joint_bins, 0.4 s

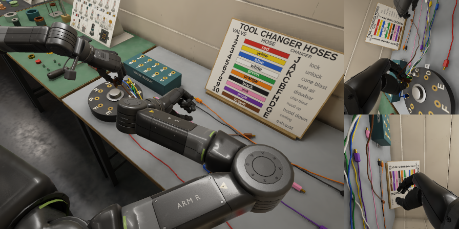R joints 105 44 -96 133 29 -104 49, 486 -215 156, 41 -64 -65, 91 35 23, 15, tips 15 32 124, 24 61 126, 6 62 125, -10 40 67, -21 39 60. L joints 109 42 -88 114 74 -66 17, 498 90 163, 28 19 -94, -58 81 -1, 7, tips 14 -35 124, 24 -58 126, 6 -56 125, -10 -43 56, -22 -42 51. Torso joints 237. Base. Camera 53 -390 645, 60 33 -73, 49 -87 0

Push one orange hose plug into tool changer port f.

122 133 147 94 161 151 148 40 128 128 128 128 128 128 128 128 128 128 128 128 128 128 128 112 147 117 158 106 142 138 0 128 128 128 128 128 128 128 128 128 128 128 128 128 128 128 129 128 128 128
